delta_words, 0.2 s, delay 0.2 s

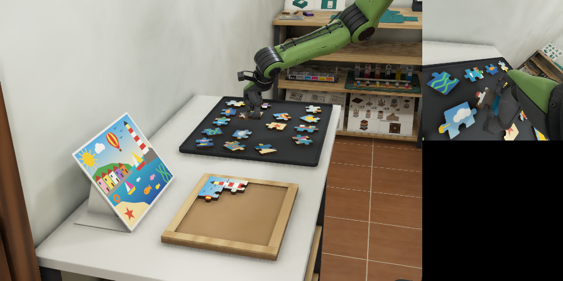R 110 572 1480, -2 100 -4, -22 3 97, 27, tips 17 18 107, 16 76 108, 6 45 63, -10 42 56. Base. Camera 623, -1 40 91, 100 3 0

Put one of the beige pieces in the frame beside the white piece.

R right 13 up 10 near 34 tipnear 1 cw 17 tipright 2 close 15t500509497i501491497m500500500r500500500 B500500500
